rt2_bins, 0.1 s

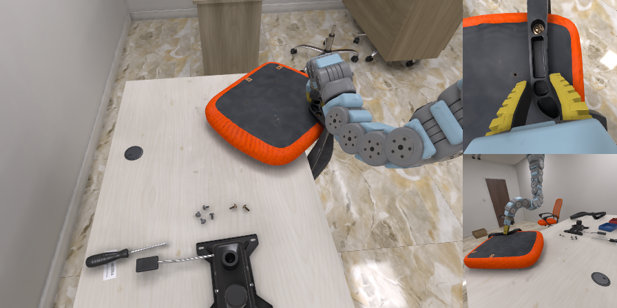R 534 -342 96, 5 -40 -92, -99 -11 -1, 32. Base. Camera 242 542 854, 40 -48 -78, -78 -63 -2

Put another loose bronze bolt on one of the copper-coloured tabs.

0 124 132 128 128 128 127 192 128 128 128
